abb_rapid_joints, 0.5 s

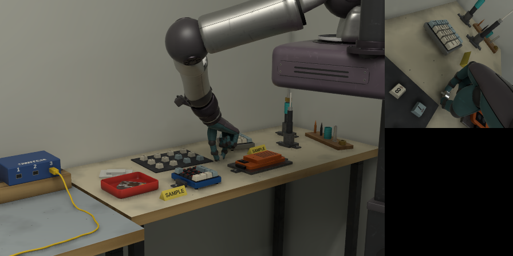R joints -31 108 -64 77 65 38 66, 533 -192 835, 0 0 -100, -7 -100 0, 4, tips 15 33 124, 16 60 125, 6 44 67, -10 41 60, -21 40 54. Torso joints 904. Base. Camera -442 1091 1311, 63 -74 -24, -76 -65 0
MoveAbsJ [-30.9,108.1,-63.6,77.5,65.4,37.6,65.6], vmax, fine, tool0;
g_MoveTo 4.0;
Set_thumb [15.0,32.8,123.6];
Set_index [15.8,60.1,124.7];
Set_middle [6.3,43.6,66.7];
Set_ring [-9.6,40.7,59.8];
Set_little [-21.3,40.1,54.1];
Set_torso [904.3];
Set_base [0.0,0.0,0.0];

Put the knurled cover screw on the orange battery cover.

MoveAbsJ [-31.2,106.6,-63.7,78.9,65.2,37.8,64.6], vmax, fine, tool0;
g_MoveTo 0.0;
Set_thumb [15.2,36.5,122.7];
Set_index [16.3,58.0,124.3];
Set_middle [6.2,43.5,66.4];
Set_ring [-9.8,41.0,59.5];
Set_little [-21.0,40.1,53.9];
Set_base [0.0,0.1,0.0];
